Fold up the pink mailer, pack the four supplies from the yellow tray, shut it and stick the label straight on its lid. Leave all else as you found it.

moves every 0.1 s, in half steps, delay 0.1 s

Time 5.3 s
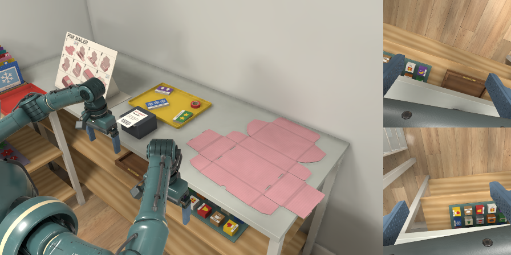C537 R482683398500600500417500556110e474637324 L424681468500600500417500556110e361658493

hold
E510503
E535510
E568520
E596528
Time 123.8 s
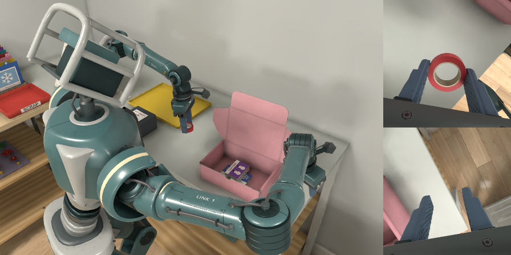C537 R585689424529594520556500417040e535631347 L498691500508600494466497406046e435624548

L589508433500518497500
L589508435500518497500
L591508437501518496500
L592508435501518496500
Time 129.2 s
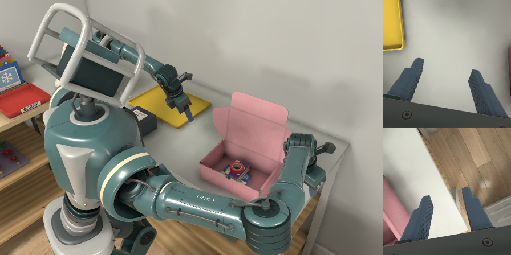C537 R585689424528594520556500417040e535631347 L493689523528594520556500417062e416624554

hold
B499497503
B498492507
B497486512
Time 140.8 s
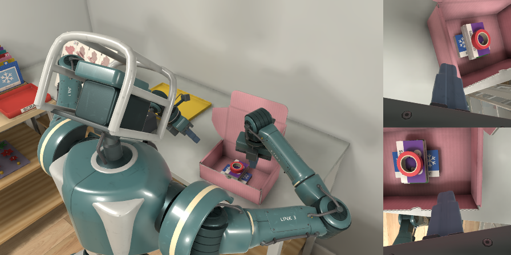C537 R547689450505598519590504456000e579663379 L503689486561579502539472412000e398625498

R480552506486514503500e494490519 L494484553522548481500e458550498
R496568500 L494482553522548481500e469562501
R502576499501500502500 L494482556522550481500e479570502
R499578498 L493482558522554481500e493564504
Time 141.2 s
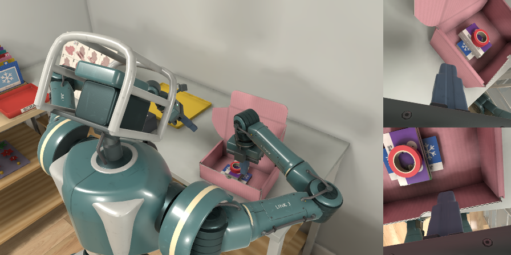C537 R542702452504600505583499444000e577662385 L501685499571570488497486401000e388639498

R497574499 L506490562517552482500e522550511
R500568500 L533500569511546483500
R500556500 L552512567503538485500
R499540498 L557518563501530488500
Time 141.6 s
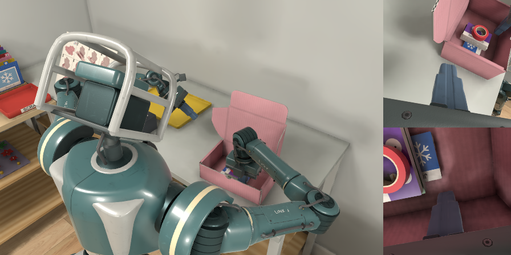C537 R542716452504600505583500443000e576668383 L503683512572563470463498407000e394647500

R500524500 L555518556499524489500
R500520500 L561520524499514494500
L569526485499504498500
L574526465
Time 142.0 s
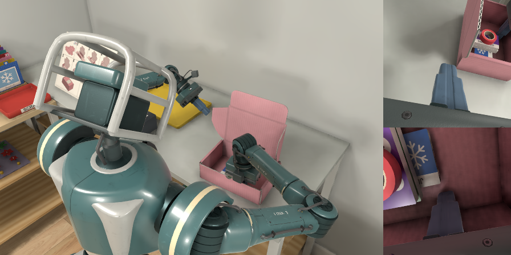C537 R542720452504600506583500444000e575670383 L516687522569557456446500416000e417654503

L570526462
L535516468
L486504474
L461496473e440486507
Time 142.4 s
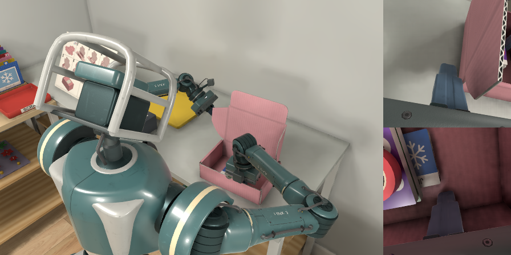C537 R542720452504600506583500444000e575670383 L529691513569557456446500416000e425656502

L462496468500496500500
L474496460501478502500
L485496451501456502500
L496494454498458501500
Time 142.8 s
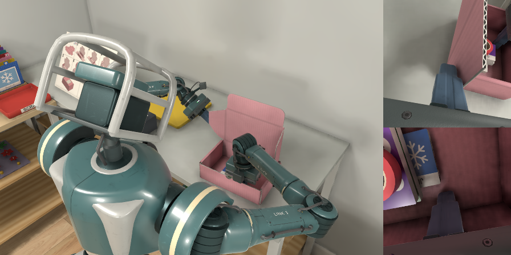C537 R542720452504600506583500444000e576670383 L521691506572558462453500412000e411653503

L510496463497470499500
L517500473497478499500
L518498474500478500500
R500520500 L515498478500478500500
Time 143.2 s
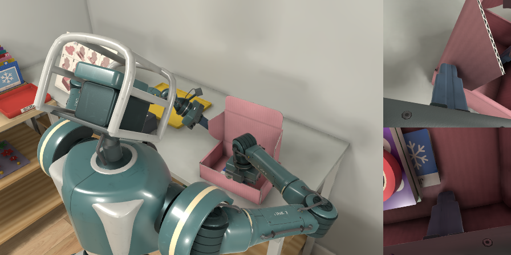C537 R542720452504600505583500444000e576670383 L521690499580558482478500402000e404644502

L515498478500480500500e525440496
L517500482498480501500e526464497
L524500480498482501500e528494501
L526500486500482500500
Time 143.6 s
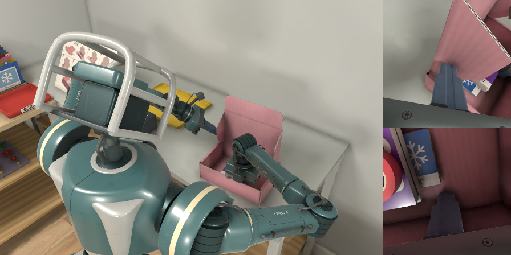C537 R542720452504600506583500444000e575670383 L524690495582558496495500400000e409633502

L529500491500480500500
L527502495500478500500
L528502494500478500500
L545504508500470500500
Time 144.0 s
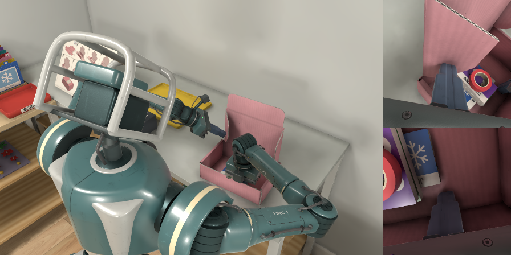C537 R542720452504600506583500444000e575670383 L529690492581558510513500401000e415642503

L565506519500460500500
L552506517500468500500
hold
L474498498500520500500
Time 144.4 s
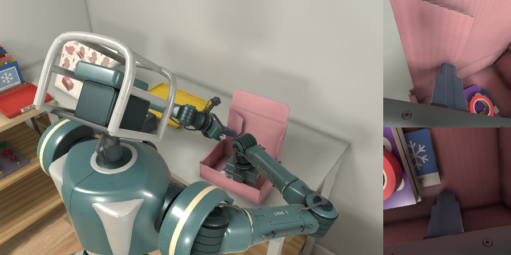C537 R542720452504600506583500444000e575670383 L538690494577558527534500406000e426646502

L430494488500548500500
L407486489498542505500e399440498
L407474489497522515500
L408464481496500527500
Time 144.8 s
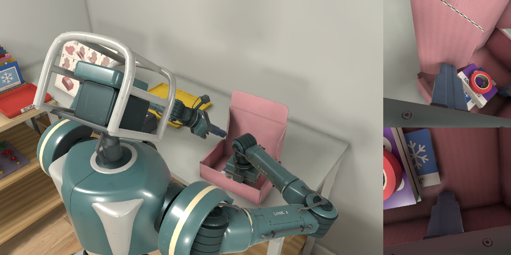C537 R542720452504600506583500444000e576670383 L526689492580559509511500401000e411640503

L404460474496484534500
L433472481498484526500
L476490493
hold
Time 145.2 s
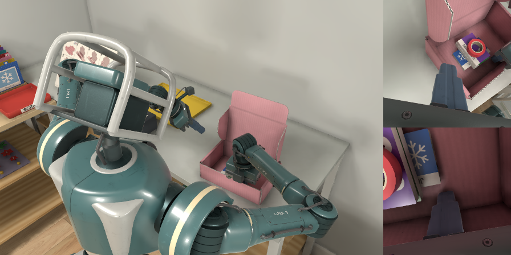C537 R542720452504600506583500444000e575670383 L507680487567574512518500402000e399628499

hold
hold
hold
L502502504
hold
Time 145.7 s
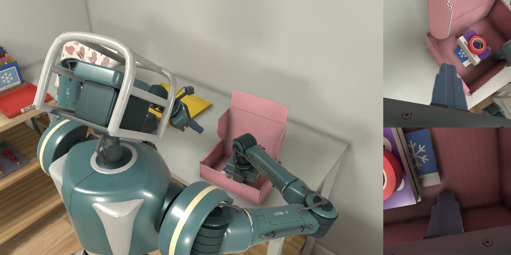C537 R542720452504600506583500444000e575670383 L507681487566574512518500402000e399628499

hold
L519454506515508508540e524460494
L535404511531518515540e546426484
L541386508537522519540e549420478
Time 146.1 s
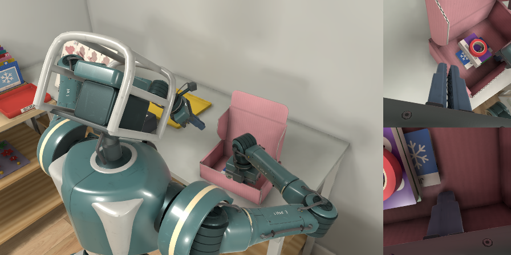C537 R542720452504600506583500444000e575670383 L509673488564575515513509401008e401625499

L541394512535524519500
L558416523529530521500
L578442535521536523500
L589460543518540525500
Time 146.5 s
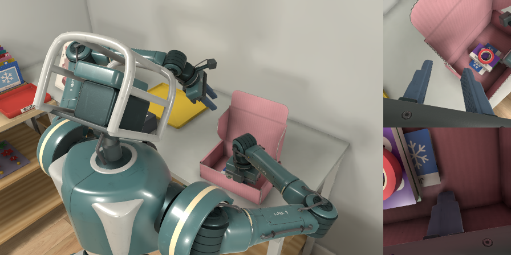C537 R542720452504600506583500444000e575670383 L520652491556580522489533406044e414611494

L591466546516540525500
L585470543514536522500
L575474539513534520500
L557490530508526519500
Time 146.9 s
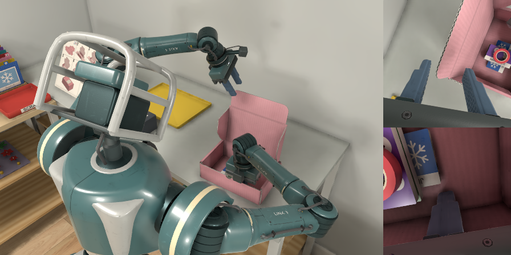C537 R542720452504600506583500444000e575670383 L539644500545588516457537418044e438610490

L525522509494514514500
L499546494484504513500
L490552490482500512500
L493550490482498512500
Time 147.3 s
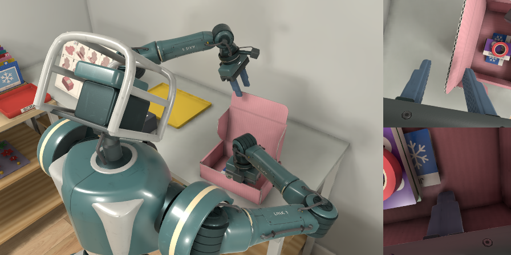C537 R542720452504600506583500444000e575670383 L543649501535593505445526421044e451614486

L495544496485498510500
L499540498489500508500
L499540498489500508500
L499534498490500507500
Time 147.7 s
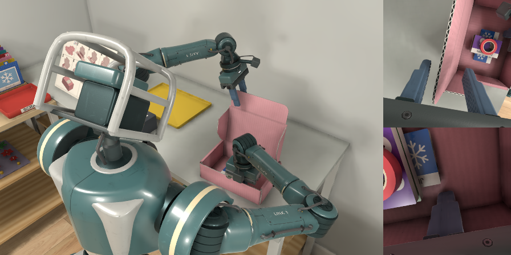C537 R542720452504600506583500444000e575670383 L542658499529596495444513418044e454619486

hold
hold
L501502502
hold
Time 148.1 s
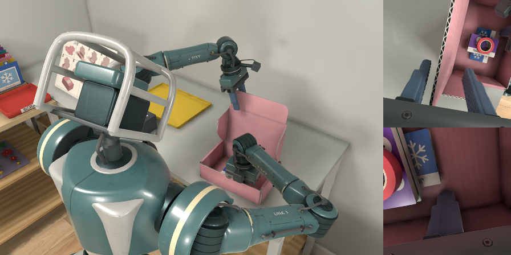C537 R542720452504600506583500444000e575670383 L542662499526596492443509418044e456622487

hold
L504502503502500499460
L503502501504500498460
L501502502504500498460
L501502502504500498467
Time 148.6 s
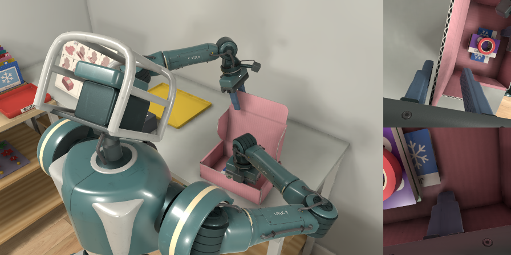C537 R542720452504600506583500444000e575670383 L542662499527596494444511418029e454622487

L501502502504500495500
L501502502508500493500
L502502504522500486500
L502504504537498476500e443470517
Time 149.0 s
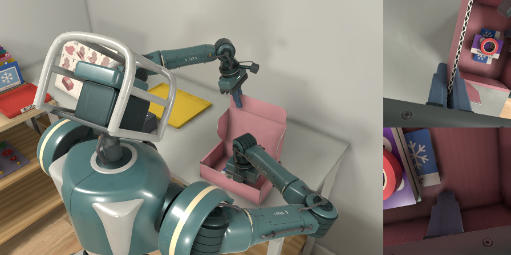C537 R542720452504600506583500444000e575670383 L542662498530595497444515419003e452621488

L504506507543498470500
L508508514543500470500
L510512519544500472500
L512514523542498473500
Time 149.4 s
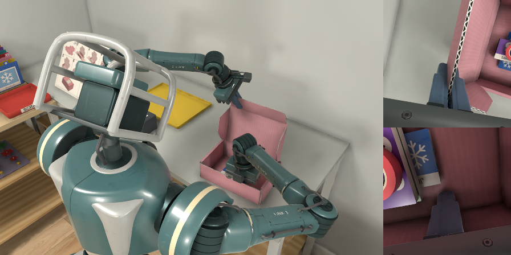C537 R542720452504600506583500444000e575670383 L543663500551582528452554430002e440614492

L515518524542498473500
L517522527542498473500
L516526530540498474500
L517526527537498476500
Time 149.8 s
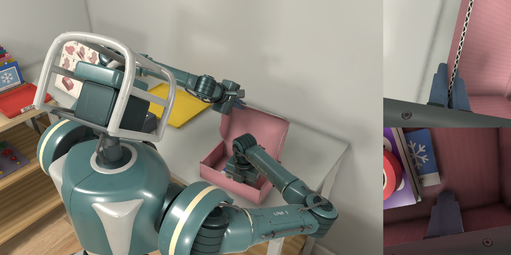C537 R542720452504600506583500444000e575670383 L545665503565559548465579450002e438615492

L510520519522498486500
L502510508504498498500
L491498491483498514500
L479486477464498526500e490448481
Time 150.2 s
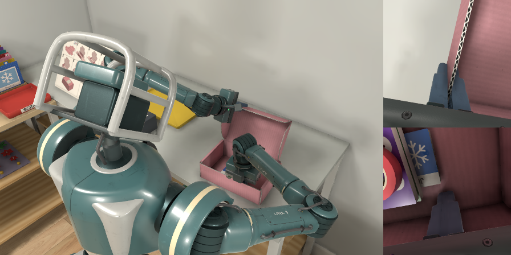C537 R542720452504600506583500444000e575670383 L547667506571541557476590465002e440620494

L473484467455498531500
L473488467459498529500
L483494482475498518500
hold
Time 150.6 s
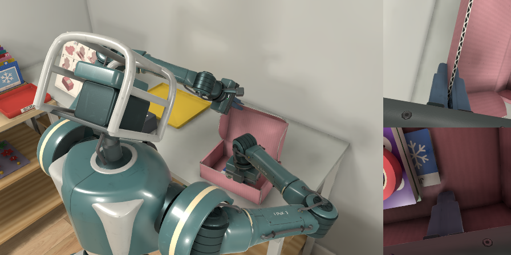C537 R542720452504600506583500444000e575670383 L542663499560570540459569441002e437610490

L499504503
hold
L500504504499498503540
L500504504499498503540
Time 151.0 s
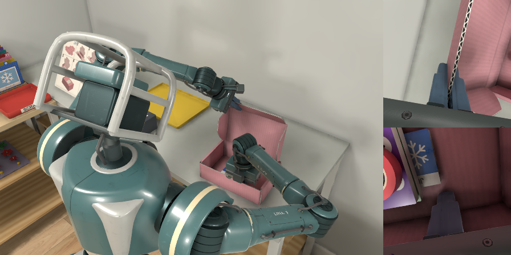C537 R542720452504600506583500444000e575670383 L541663497558572537457566439002e437610490

L502502504498500501540
L501500502500500500535
hold
hold
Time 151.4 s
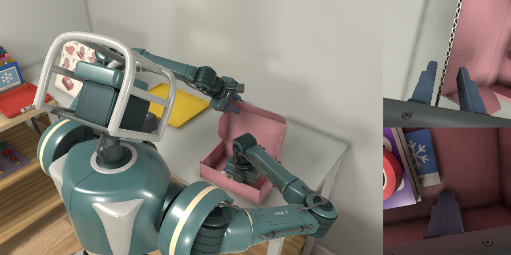C537 R542720452504600506583500444000e575670383 L541663498558573537457566438033e437610490

hold
hold
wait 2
L500500500
L493484488
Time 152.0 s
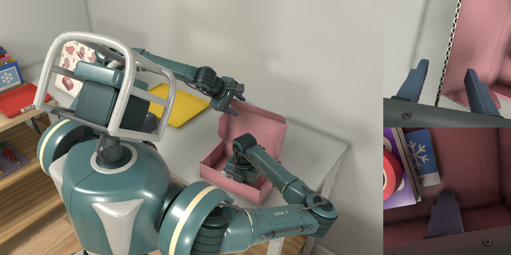C537 R542720452504600506583500444000e575670383 L541663498558573538457566438050e437610490

L485468476
L480460472
L480458472
L482460471e483470484
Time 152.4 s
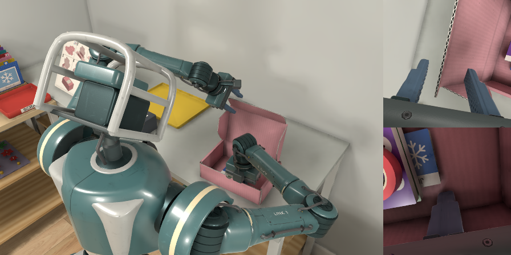C537 R542720452504600506583500444000e575670383 L537654492558572538457566438050e433605489

L483464473
L490478485
L498494496
hold
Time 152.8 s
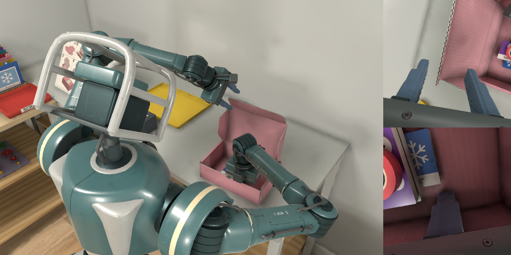C537 R542720452504600506583500444000e575670383 L534649488558573538457566438050e430601487

hold
L527490504502496504500
L556476506506494506500
L566472505506492506500
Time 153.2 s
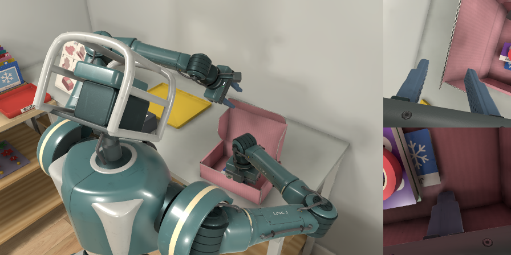C537 R542720452504600506583500444000e575670383 L538647488556573539458566438050e433601485

L564474504506492506500
L560480506504492507500
L555490509499494510500
L538514516487498514500
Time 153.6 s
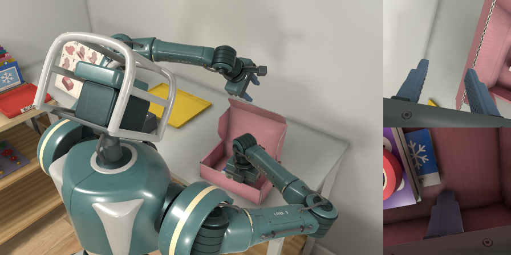C537 R542720452504600506583500444000e575670383 L551641489549575545457565437050e449601478

L522538520475500518500
L507546508469500519500
L493542490472500520500
L484534479477500517500
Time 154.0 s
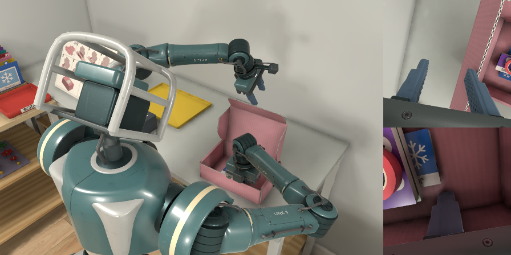C537 R542720452504600506583500444000e575670383 L554649490536589527449543426049e460610476

L481534474478500514500
L480540472476500515500
L484546475475500518500
L490554485474500519500
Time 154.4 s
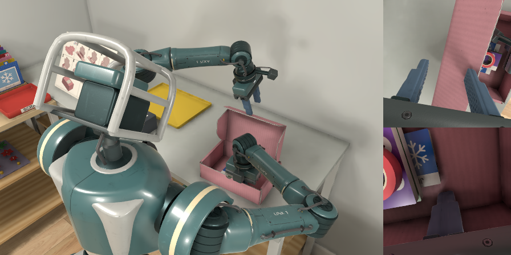C537 R542720452504600506583500444000e575670383 L550656484527596513446526420049e461613477

L497560495475500518500
L505560504477500517500
L508552511481500515500
L506542506489500508500
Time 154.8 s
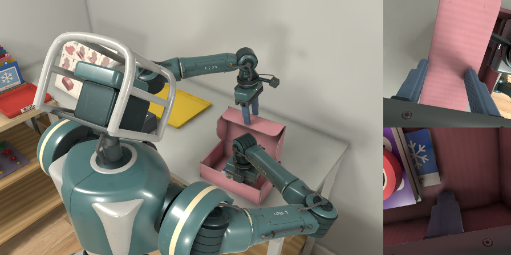C537 R542720452504600506583500444000e575670383 L550665483515599495444505417050e467621476

hold
L501544502
L501544502495500507500
hold
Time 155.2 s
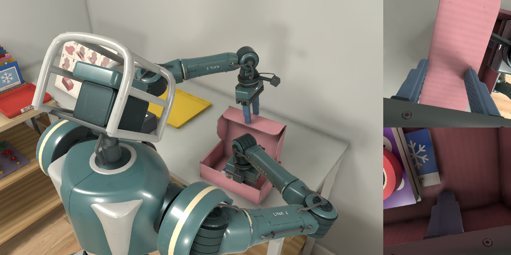C537 R542720452504600507583500444000e575670383 L550665484515599495444504417050e469623475

hold
R502496504513500491500
R506468506531500481500
R509442509545498478500
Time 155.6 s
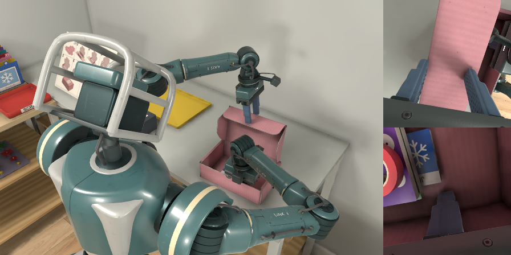C537 R542719452510599514583500444000e576670382 L550665484515599495444504417050e470623474

R513430507551494481500 L496544493
R520420499546490498500 L487550480495500507500
R529418487534486513500 L476558463497500504500
R542442477517480516500 L470566457508500498500
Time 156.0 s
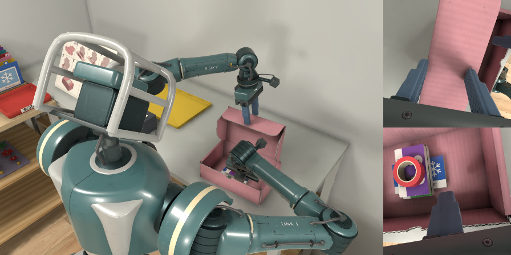C537 R546700451512586550586516452000e582664362 L548665481517599498444507417050e465620478

R556468472505478513500 L473574458519500492500e452484533
R562482464500478513500 L476570463524500485500
R575482453501474515500 L473574467531500481500
R577482449499472514500 L472574470538500477500
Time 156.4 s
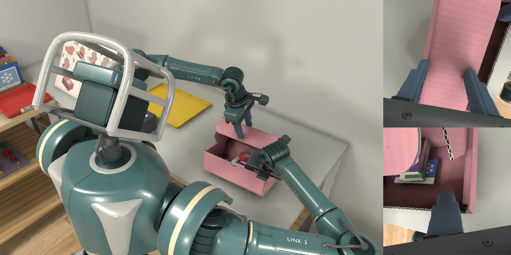C537 R558692445494583556591527470000e582658342 L543673470532593519447534422049e455612482

R554488462498484508500 L469576480541496475500
R528496476 L466576491541494475500
L471570488541496475500
L483558477540500474500
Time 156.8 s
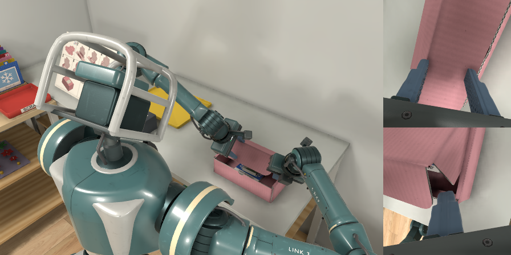C537 R565690440487582555592530476000e580655335 L537687465549573547458567439049e459607475

L487558480533500477500
L491554484519500485500e548552488
L490532485493500504500e504540525
L489508483468500522500
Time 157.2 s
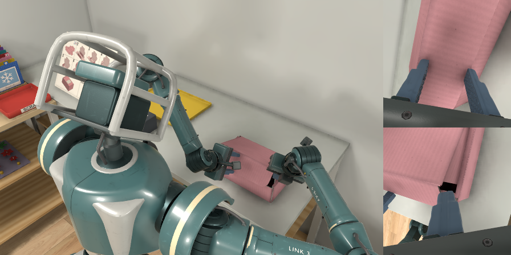C537 R565690440487583555592530476000e580655336 L534697461555562556465578448050e467615473

L487496484459500529500
L489498483455500531500
L493502488455500531500
L496508488456502528500
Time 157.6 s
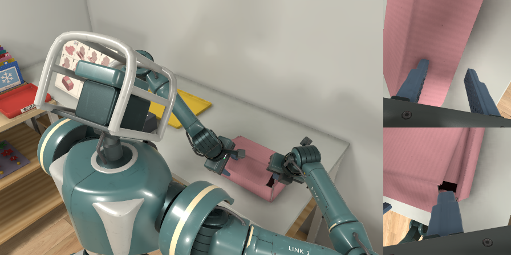C537 R565690440487583554592530476000e580655336 L532697458538587532451548427050e459615481

L497518490460502524500
L496526493467500520500
L497534495477500517500
L499536498487500509500
